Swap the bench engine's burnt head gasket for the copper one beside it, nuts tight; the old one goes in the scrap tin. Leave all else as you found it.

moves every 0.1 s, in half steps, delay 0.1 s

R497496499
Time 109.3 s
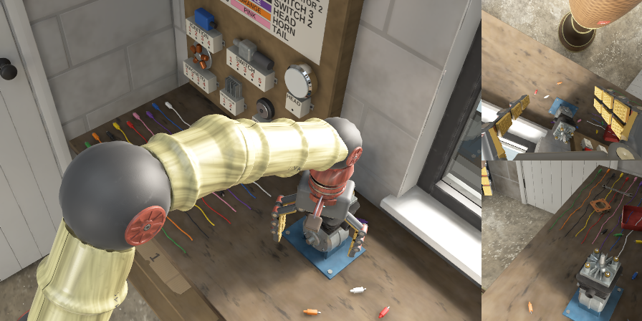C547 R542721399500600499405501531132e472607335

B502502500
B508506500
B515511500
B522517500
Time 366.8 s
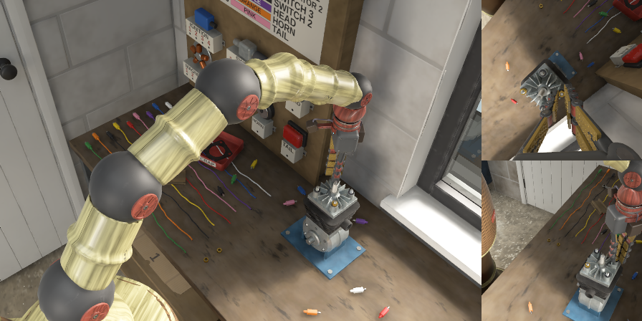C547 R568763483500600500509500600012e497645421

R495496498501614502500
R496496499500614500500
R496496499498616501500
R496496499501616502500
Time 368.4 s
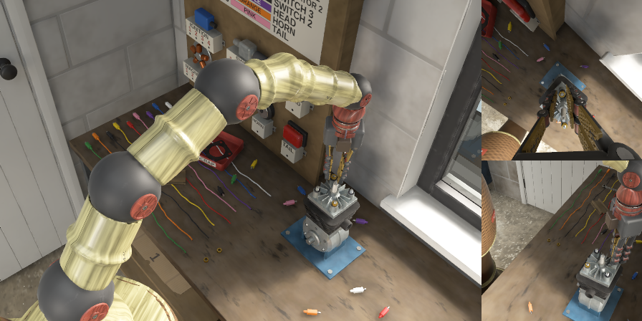C547 R567763483500600501600500501020e497645421

R497496499500386500500
R497496497500386500500
R497496497501384497500
R497496497501384497500
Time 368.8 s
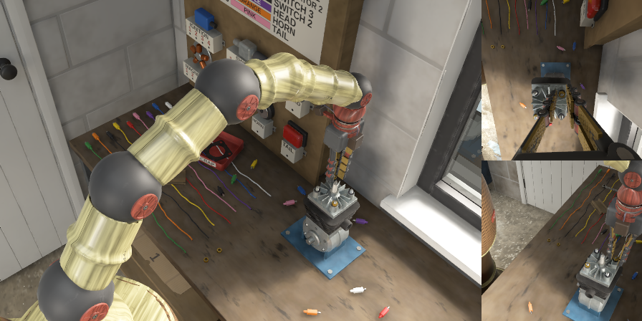C547 R568763484500600500564500577020e497645421

R497496499499384498500
R497496499500384500500
R497496499500386500500
R497496499499386498500
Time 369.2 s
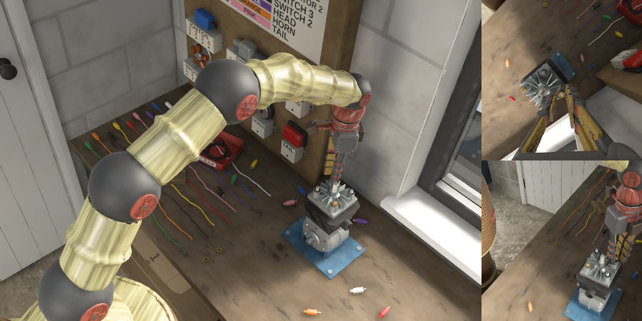C547 R567763483500600500481500598020e497645421

R497496499499384498500
R497496497499384498500
R497496497502386499500
R497496499502386499500
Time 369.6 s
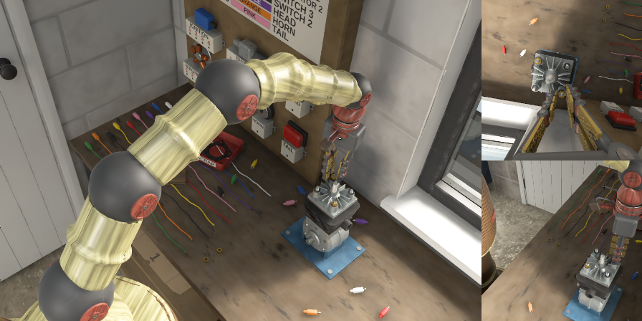C547 R567763483500600500408500539020e497645421

R497496499499384498500
R497496499499384498500
R496496499499384498500
R497496497501384497500
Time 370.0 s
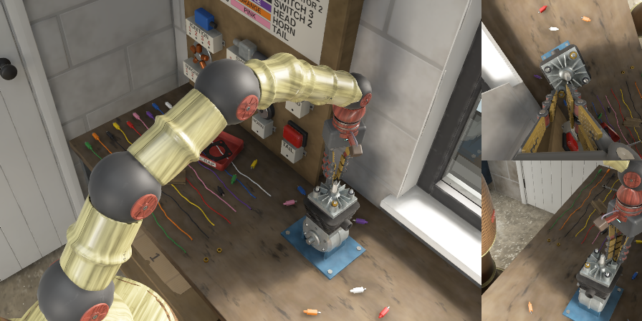C547 R568763483500600500406500465020e497645421

R497496497502386499487
R497496497500386500500
R497496499499392498500
R498496501499432498500
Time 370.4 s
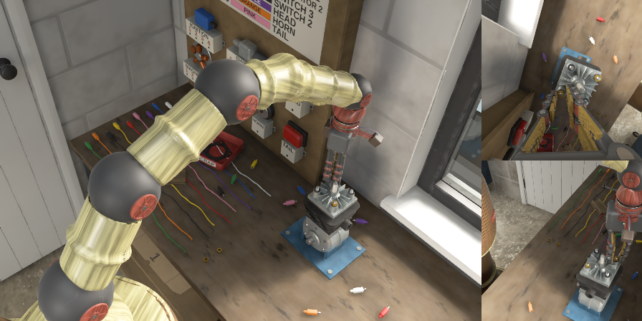C547 R567763483500600500466500406020e497645421

hold
hold
R497496497
hold
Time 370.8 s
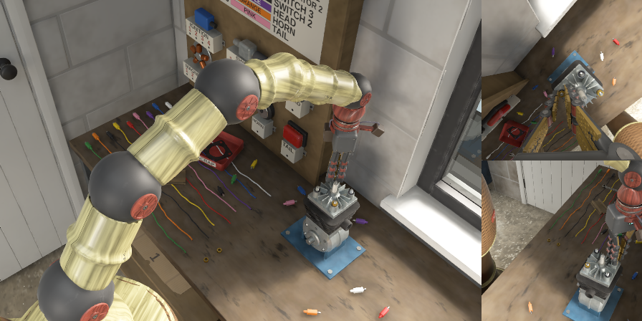C547 R568763484500600500496500400013e497645422

hold
R497496497500548500500
R497496497501596502500
R497496497501614502500
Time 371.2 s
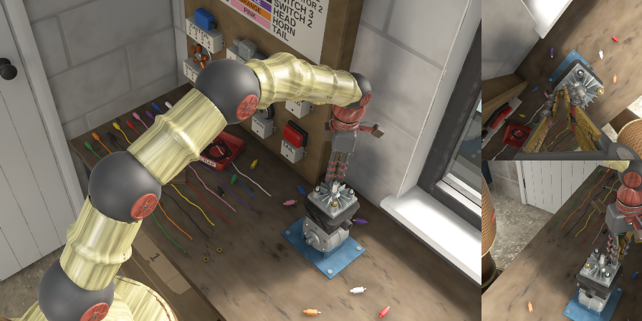C547 R568763484500600500481500402012e497645421

R495496498501614502500
R495496498500614500500
R495496498499616503500
R495496498499616503500
